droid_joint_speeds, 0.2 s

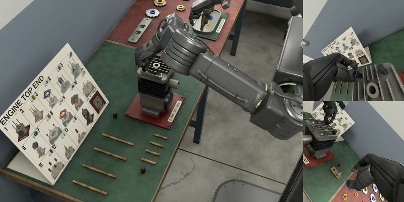R joints 127 82 -124 128 75 -58 36, 454 -289 1072, 0 0 -100, 97 26 0, 15, tips 13 20 104, 13 59 105, 5 36 62, -8 34 55, -18 33 50. L joints 113 3 -121 88 78 -75 113, 566 -15 1038, 2 2 -100, -90 -44 -3, 0, tips 3 -31 105, 23 -48 106, 6 -38 58, -8 -35 52, -18 -34 47. Torso joints 761. Base. Camera 150 930 1954, 26 -63 -73, -92 -38 1

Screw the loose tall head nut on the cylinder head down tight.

[0.00, 0.01, 0.00, 0.00, 0.00, 0.00, -0.01, 0.82, 0.000, 0.000, 0.000, 0.000, 0.000, 0.000, 0.000, 0.000, 0.000, 0.000, 0.000, 0.000, 0.000, 0.000, 0.000, 0.00, 0.00, 0.00, 0.00, 0.00, 0.00, 0.00, 0.95, 0.014, 0.019, -0.002, -0.014, -0.020, -0.002, 0.000, 0.000, 0.000, 0.000, 0.000, 0.000, 0.000, 0.000, 0.000, 0.000, 0.000, 0.000, 0.00]
